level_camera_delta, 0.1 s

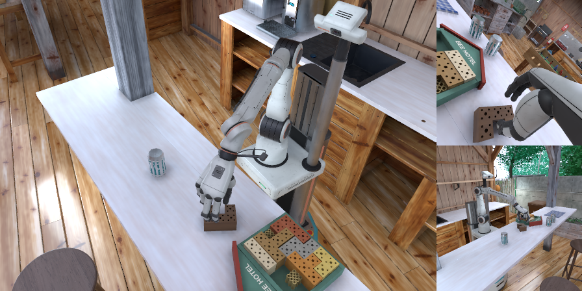R 14 1022 765, -1 100 0, -51 0 -86, 62, tips 22 25 176, 34 109 178, 9 109 178, -14 57 93, -30 55 84. Base. Camera 1133, 1 69 73, 100 -1 0

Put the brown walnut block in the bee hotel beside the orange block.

R499501500499478499503t500498500i500501500m500501500r500500501l500500501 B500500500
